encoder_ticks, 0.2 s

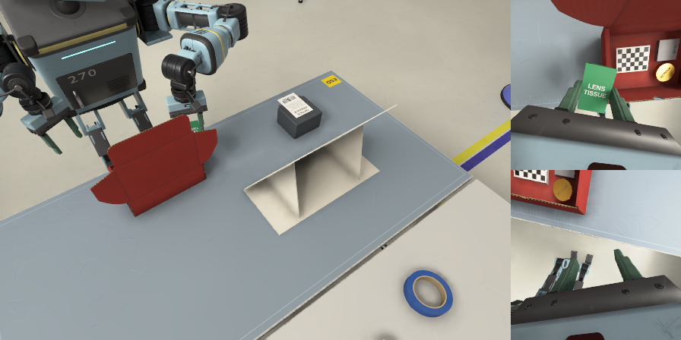R joints 125 53 -84 135 95 -89 57, 382 -181 154, 18 9 -98, 43 -90 0, 65. L joints 123 37 -91 103 91 -88 49, 520 156 128, 13 -4 -99, -29 -96 0, 50. Torso joints 424. Base. Camera 1236 -95 879, -50 34 -80, 56 83 0
3471,2649,1094,3585,3125,1033,2702,65,3446,2474,1017,3218,3086,1052,2603,50,424,0,0,2048

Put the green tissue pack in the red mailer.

3472,2649,1094,3585,3125,1033,2703,65,3448,2374,1012,3171,3074,1049,2769,40,423,0,0,2048
